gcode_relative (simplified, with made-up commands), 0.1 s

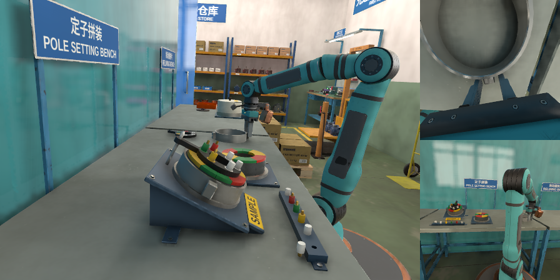R 461 -181 29, 0 0 -100, 59 -81 0, 36. Base. Camera 139 1194 321, 35 -91 -23, -93 -37 6

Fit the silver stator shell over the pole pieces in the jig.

G4 P0
